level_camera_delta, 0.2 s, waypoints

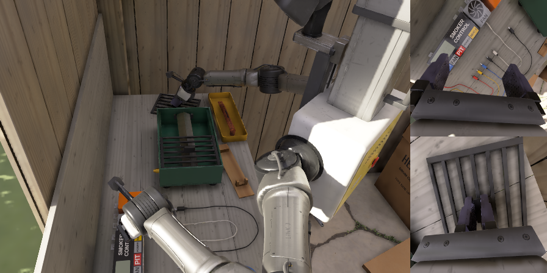R -77 937 1284, -52 85 10, 18 0 98, 12. L -103 716 481, -14 89 44, 80 -16 58, 94. Base. Camera 965, 4 66 75, 100 -6 0

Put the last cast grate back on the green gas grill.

R500487500500500500488
